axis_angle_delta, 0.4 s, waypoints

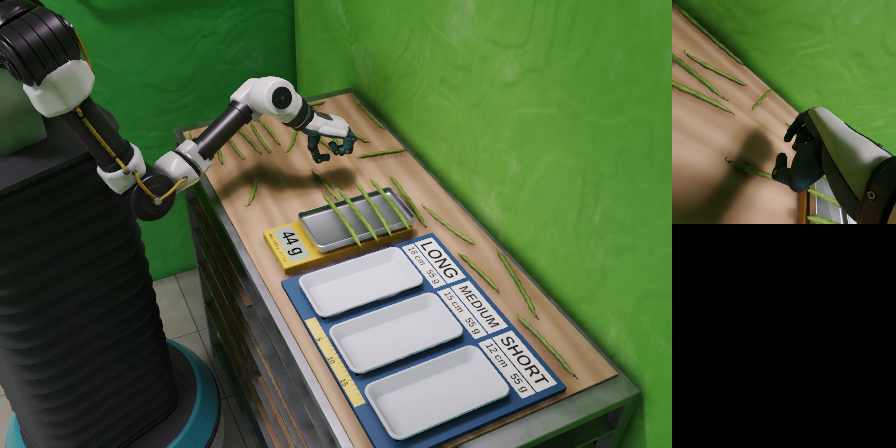R 515 -330 73, 7 -15 -99, 92 -38 13, 9, tips 17 30 107, 18 64 108, 6 43 74, -10 40 66, -21 39 60. Base. Camera -376 -1231 966, 54 54 -65, 71 -70 0

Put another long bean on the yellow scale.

position: 8.8 11.1 -0.9; rotation: 0.90 0.43 -0.09 5.8; gripper: 1.0; index: 0.1 0.1 0.0; middle: 0.0 0.0 0.0; ring: 0.0 0.0 0.0; little: 0.0 0.0 0.0
base: 0.0 0.0 0.0
